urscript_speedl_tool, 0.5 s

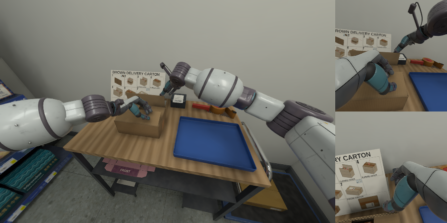R -15 365 660, -54 81 20, 52 14 84, 78, tips 22 10 153, 30 109 155, 6 109 154. L -108 385 473, 64 76 11, -1 16 -99, 27, tips 21 -34 153, 30 -82 155, 6 -80 154. Base. Camera 537, 0 61 79, 100 0 0

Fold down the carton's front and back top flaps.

speedl(in_tool([-0.034, -0.076, 0.024, 0.19, -0.06, -0.27]), a=5) # right
rq_move(87) # right
set_thumb([-0.001, 0.001, 0.001]) # right
set_index([0.000, -0.003, 0.000]) # right
set_middle([0.000, -0.002, 0.000]) # right
speedl(in_tool([0.000, 0.000, 0.000, 0.00, 0.00, 0.00]), a=5) # left
rq_move(190) # left
set_thumb([0.000, 0.000, 0.000]) # left
set_index([0.000, 0.000, 0.000]) # left
set_middle([0.000, -0.004, 0.002]) # left
set_base([0.000, 0.000, 0.000])
